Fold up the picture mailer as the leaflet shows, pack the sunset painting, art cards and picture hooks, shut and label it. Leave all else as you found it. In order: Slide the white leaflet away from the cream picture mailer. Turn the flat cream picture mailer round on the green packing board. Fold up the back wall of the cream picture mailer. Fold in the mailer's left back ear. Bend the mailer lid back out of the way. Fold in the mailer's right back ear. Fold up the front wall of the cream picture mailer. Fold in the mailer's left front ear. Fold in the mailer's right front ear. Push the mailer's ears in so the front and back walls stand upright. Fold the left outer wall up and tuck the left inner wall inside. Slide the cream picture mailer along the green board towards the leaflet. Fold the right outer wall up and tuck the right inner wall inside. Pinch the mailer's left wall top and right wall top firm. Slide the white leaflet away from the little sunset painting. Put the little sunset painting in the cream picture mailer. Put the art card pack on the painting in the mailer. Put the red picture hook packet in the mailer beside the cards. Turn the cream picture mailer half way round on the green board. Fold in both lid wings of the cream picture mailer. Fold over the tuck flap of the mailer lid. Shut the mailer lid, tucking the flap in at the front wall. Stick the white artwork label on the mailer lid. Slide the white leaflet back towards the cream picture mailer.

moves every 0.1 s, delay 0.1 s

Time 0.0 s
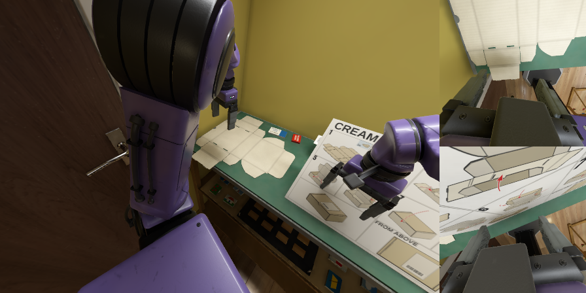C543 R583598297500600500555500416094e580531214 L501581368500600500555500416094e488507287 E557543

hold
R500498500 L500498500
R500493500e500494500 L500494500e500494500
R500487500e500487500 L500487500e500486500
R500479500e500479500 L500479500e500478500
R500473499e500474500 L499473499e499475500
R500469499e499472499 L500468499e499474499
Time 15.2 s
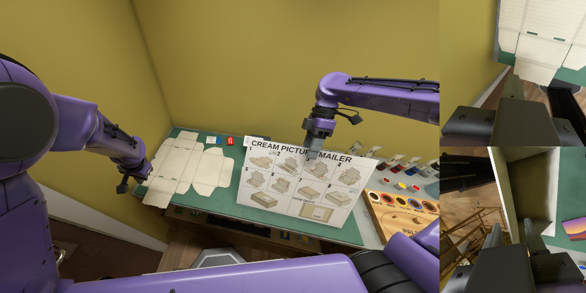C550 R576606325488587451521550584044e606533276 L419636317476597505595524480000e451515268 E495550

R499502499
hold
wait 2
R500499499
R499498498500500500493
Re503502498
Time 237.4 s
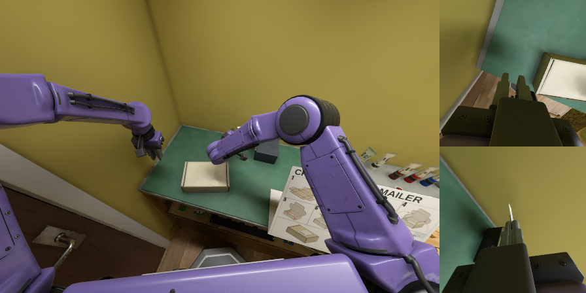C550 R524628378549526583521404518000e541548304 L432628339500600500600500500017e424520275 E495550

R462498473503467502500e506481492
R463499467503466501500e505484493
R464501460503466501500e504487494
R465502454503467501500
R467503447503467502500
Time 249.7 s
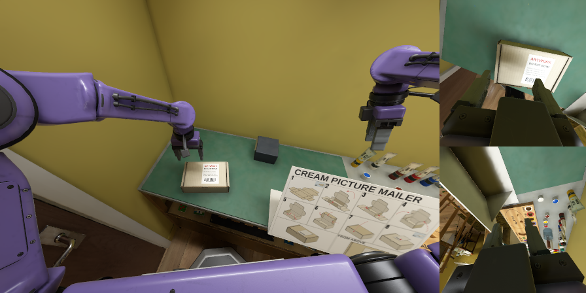C550 R618588322524590464543523587044e599518261 L468625337500600500600500500080e433522278 E495550

R495512470497504519500e476486498
R494511469497504521500e482489498
R492509471498504522500e487493499
R489507475499503522500e490495499
R487504479501503522500e493497499
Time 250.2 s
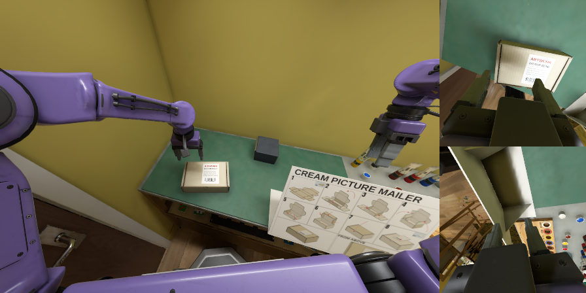C550 R616593309495592460539539584044e588512260 L468625337500600500600500500080e433522278 E495550

R486503481502503522500e496498499
R486501481502503522500e499499499
R486502481502503521500e502500499
R486505481501503520500e502501500
R485513481501502515500e494500505
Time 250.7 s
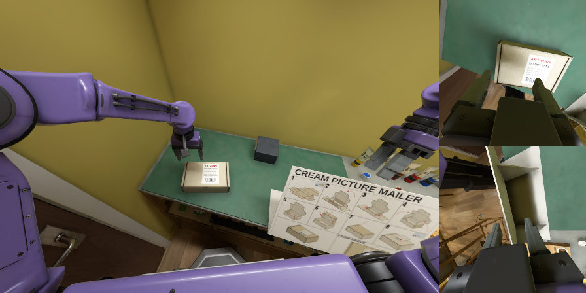C550 R610594301464586463528547584044e587511259 L468625337500600500600500500080e433522278 E495550

R484520482500501509500e485498512
R483526484e479497517
R484526487e480498518
R487522490e483500515
R492515493e487501511
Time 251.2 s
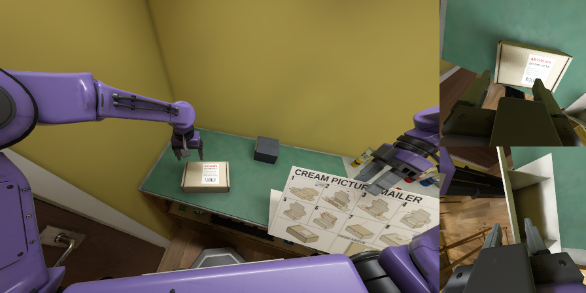C550 R603604294454581464524550583044e582510264 L468625337500600500600500500080e433522278 E495550

R496508496e492501506
Re496500503
hold
hold
hold
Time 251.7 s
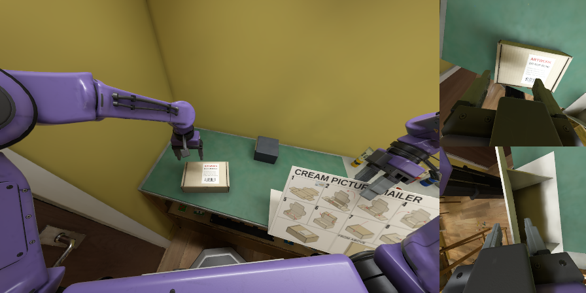C550 R602607293454581464524550583044e578510267 L468625337500600500600500500080e433522278 E495550

R500500500500500500493
hold
R500500500500500500493
hold
R500500500500500500493
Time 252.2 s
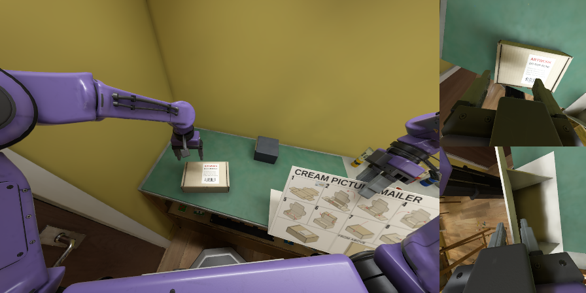C550 R602607293454581464524550583030e578510267 L468625337500600500600500500080e433522278 E495550

hold
R500500499500500500493
hold
R500500500500500500494
hold
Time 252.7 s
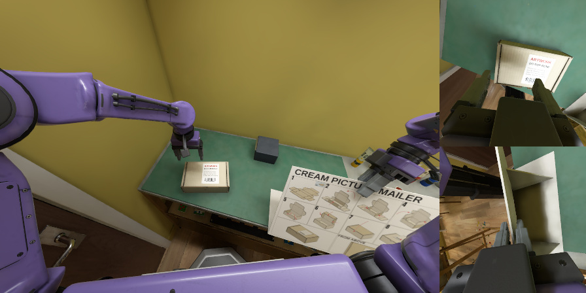C550 R602607292454581464524550583010e578510267 L468625337500600500600500500080e433522278 E495550

R500500500500500500497
hold
R500500500500500500497
hold
hold
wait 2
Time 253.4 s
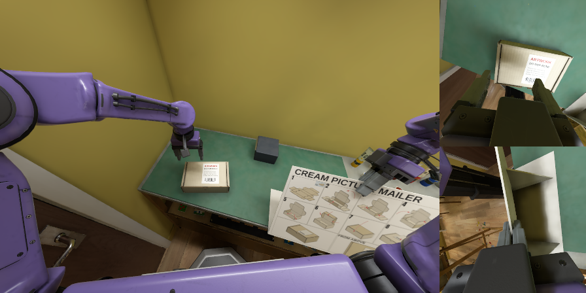C550 R602607293454581464524550583007e578510267 L468625337500600500600500500080e433522278 E495550

hold
R500498499
R500494499e493498501
R500492500e492498502
Re493499502
hold
R499498500
hold
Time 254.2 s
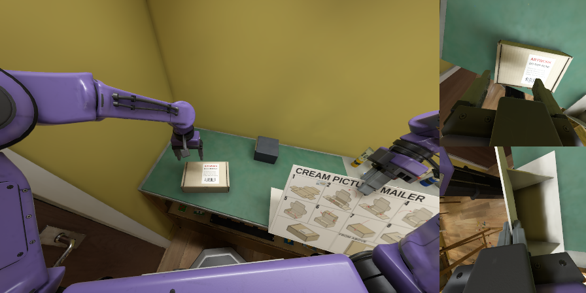C550 R602605293454582465524550583007e576510267 L468625337500600500600500500080e433522278 E495550

hold
R495499506e492501508
R489499513e484503516
R482499521e475506524
R477499527e475507523
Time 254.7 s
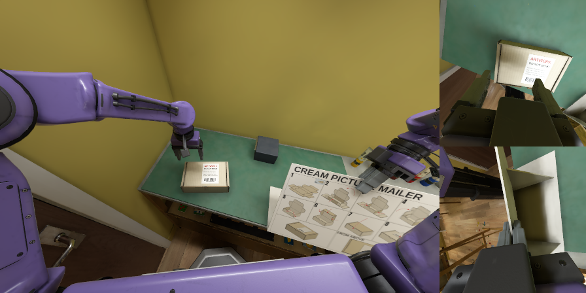C550 R600605294454582465524550584007e573510270 L468625337500600500600500500080e433522278 E495550

R475499530499501500500e480507518
R474499531
R475499531
R474499531
R474500531
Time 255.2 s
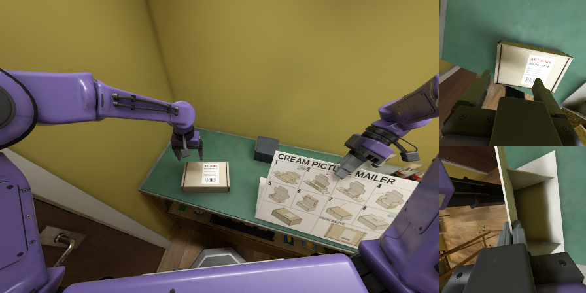C550 R590604307454581465524550583007e566513277 L468625337500600500600500500080e433522278 E495550

R475500529500501500500
R481499523e494505508
R488499515
R494503507
R498506502
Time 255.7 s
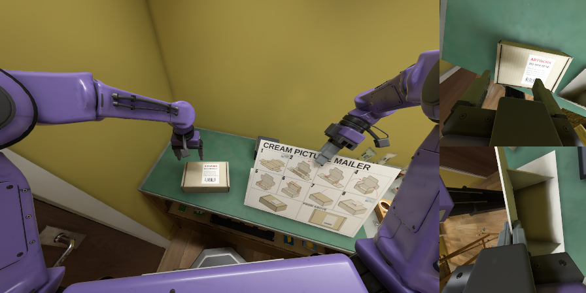C550 R581605318454581465525550583007e564515280 L468625337500600500600500500080e433522278 E495550

R500506500
R500503499500500500540
R500502499500500500540
R500501499500500500529
hold
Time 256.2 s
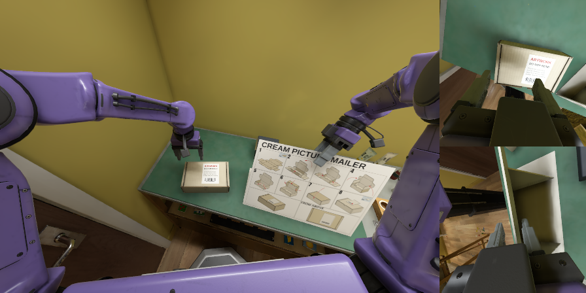C550 R580606319454582465525550583047e564516281 L468625337500600500600500500080e433522278 E495550

R500500500
hold
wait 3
R500499498
R499499497
hold
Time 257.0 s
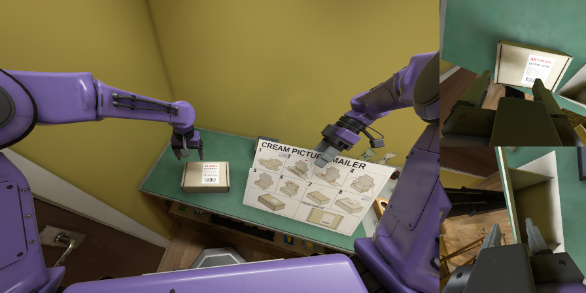C550 R580606319454582465525550583048e564516281 L468625337500600500600500500080e433522278 E495550

hold
hold
R501499501
R504495504
R508490508500500500503
R513481512
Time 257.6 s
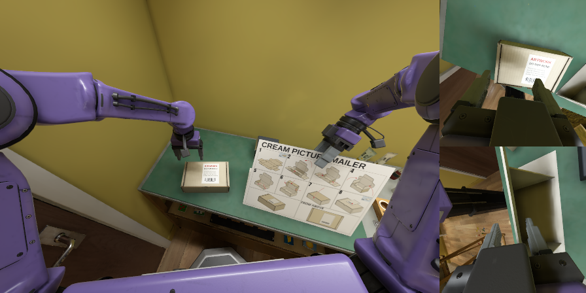C550 R580606319454582465525550583048e564515281 L468625337500600500600500500080e433522278 E495550

R516474514500501500505
R519466514e514499497
R521460513500500500507e515499496
R521456511e516499494
R520456510500500500507e518499493
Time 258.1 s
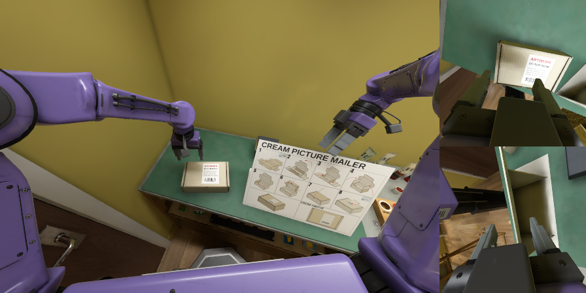C550 R587594324454582466526550583063e569515280 L468625337500600500600500500080e433522278 E495550

R515465507e515500494
R510477504e510500497
R504489501
hold
hold
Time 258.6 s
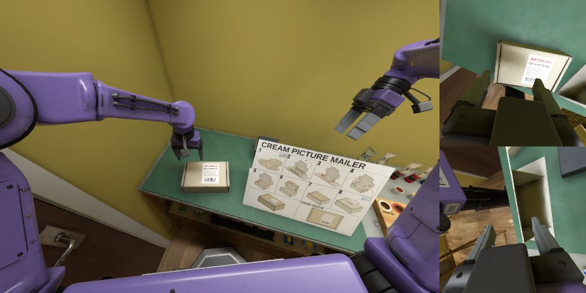C550 R593581327454582466526550583070e574515278 L468625337500600500600500500080e433522278 E495550

hold
hold
hold
hold
hold
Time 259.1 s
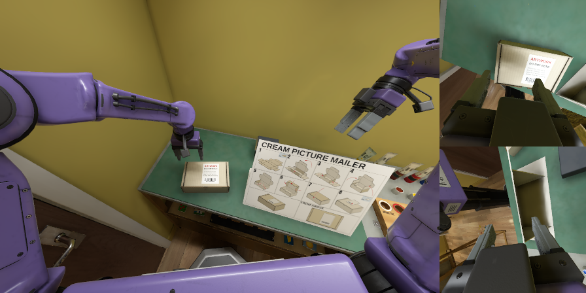C550 R593581327454582466526550583070e575515278 L468625337500600500600500500080e433522278 E495550

hold
hold
hold
hold
hold
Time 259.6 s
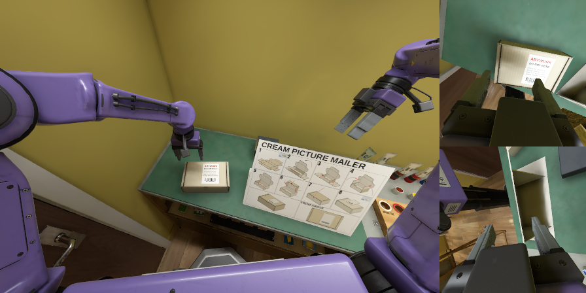C550 R593581327454582466526550583070e575515278 L468625337500600500600500500080e433522278 E495550

done
